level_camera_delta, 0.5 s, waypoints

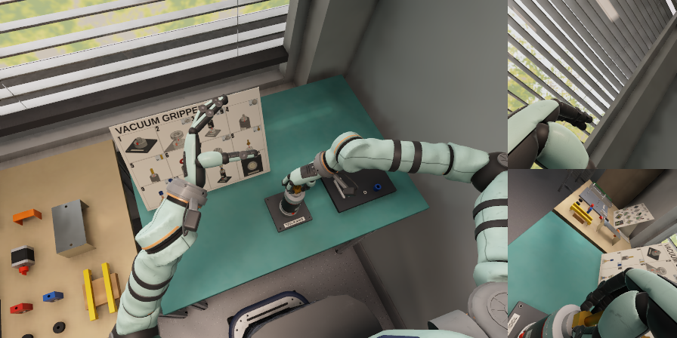R 150 770 323, 1 100 0, -100 1 -6, 17, tips 13 23 104, 19 52 105, 3 54 105. L -10 413 278, 86 -12 49, 50 32 -80, 81, tips 13 10 103, 18 -89 104, 3 -89 105. Base. Camera 953, 4 90 44, 100 -4 0

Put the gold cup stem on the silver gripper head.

R498501503500618501485t499512496i499494498m500493498 L500500501500500500500 B500500500
